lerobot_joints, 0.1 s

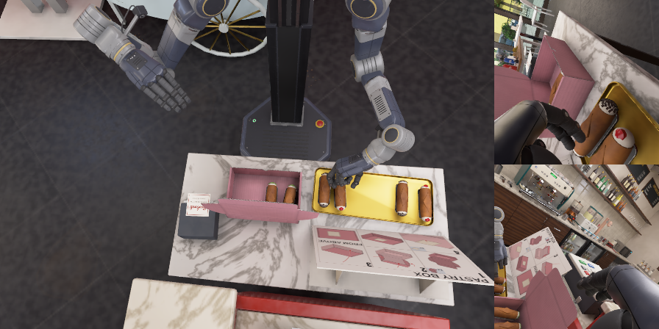R joints 59 51 -9 112 100 -115 -21, 360 -271 431, 24 35 -91, 52 74 42, 96, tips 15 -12 123, 21 106 124, 4 106 125, -13 107 122, -28 104 102. L joints 67 12 -53 92 53 -84 -115, 459 213 74, 50 -2 -86, 4 100 0, 43, tips 15 -18 125, 24 -76 126, 6 -76 126, -10 -40 66, -21 -39 60. Torso joints 708. Base. Camera 796 39 1195, -32 -12 -94, -10 99 -10
{"right_j1.pos": 59.2, "right_j2.pos": 50.5, "right_j3.pos": -9.4, "right_j4.pos": 112.3, "right_j5.pos": 99.9, "right_j6.pos": -115.3, "right_j7.pos": -20.9, "right_grip.pos": 100, "right_thumb_x.pos": 15.0, "right_thumb_y.pos": -12.1, "right_thumb_z.pos": 123.0, "right_index_x.pos": 21.1, "right_index_y.pos": 105.7, "right_index_z.pos": 124.2, "right_middle_x.pos": 4.0, "right_middle_y.pos": 106.4, "right_middle_z.pos": 125.3, "right_ring_x.pos": -12.5, "right_ring_y.pos": 106.7, "right_ring_z.pos": 121.6, "right_little_x.pos": -28.1, "right_little_y.pos": 104.4, "right_little_z.pos": 102.2, "left_j1.pos": 67.4, "left_j2.pos": 12.0, "left_j3.pos": -52.6, "left_j4.pos": 92.3, "left_j5.pos": 53.4, "left_j6.pos": -83.9, "left_j7.pos": -114.9, "left_grip.pos": 45, "left_thumb_x.pos": 15.2, "left_thumb_y.pos": -17.7, "left_thumb_z.pos": 124.8, "left_index_x.pos": 24.2, "left_index_y.pos": -76.0, "left_index_z.pos": 125.9, "left_middle_x.pos": 6.2, "left_middle_y.pos": -76.3, "left_middle_z.pos": 125.8, "left_ring_x.pos": -9.9, "left_ring_y.pos": -40.2, "left_ring_z.pos": 66.0, "left_little_x.pos": -21.0, "left_little_y.pos": -39.0, "left_little_z.pos": 59.8, "t1.pos": 707.6, "forward.pos": 0.0, "left.pos": 0.0, "turn_left.pos": 0.0}

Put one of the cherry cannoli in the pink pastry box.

{"right_j1.pos": 59.2, "right_j2.pos": 50.5, "right_j3.pos": -9.4, "right_j4.pos": 112.3, "right_j5.pos": 99.9, "right_j6.pos": -115.3, "right_j7.pos": -20.9, "right_grip.pos": 100, "right_thumb_x.pos": 14.9, "right_thumb_y.pos": -12.0, "right_thumb_z.pos": 123.1, "right_index_x.pos": 21.1, "right_index_y.pos": 105.6, "right_index_z.pos": 124.3, "right_middle_x.pos": 3.9, "right_middle_y.pos": 106.3, "right_middle_z.pos": 125.3, "right_ring_x.pos": -12.6, "right_ring_y.pos": 106.7, "right_ring_z.pos": 121.6, "right_little_x.pos": -28.2, "right_little_y.pos": 104.3, "right_little_z.pos": 102.2, "left_j1.pos": 67.2, "left_j2.pos": 11.4, "left_j3.pos": -52.6, "left_j4.pos": 91.9, "left_j5.pos": 52.8, "left_j6.pos": -82.7, "left_j7.pos": -114.9, "left_grip.pos": 45, "left_thumb_x.pos": 15.4, "left_thumb_y.pos": -17.7, "left_thumb_z.pos": 124.8, "left_index_x.pos": 24.2, "left_index_y.pos": -76.0, "left_index_z.pos": 125.9, "left_middle_x.pos": 6.2, "left_middle_y.pos": -76.3, "left_middle_z.pos": 125.7, "left_ring_x.pos": -9.9, "left_ring_y.pos": -40.2, "left_ring_z.pos": 66.1, "left_little_x.pos": -20.7, "left_little_y.pos": -39.1, "left_little_z.pos": 59.9, "t1.pos": 707.5, "forward.pos": 0.0, "left.pos": 0.0, "turn_left.pos": 0.0}
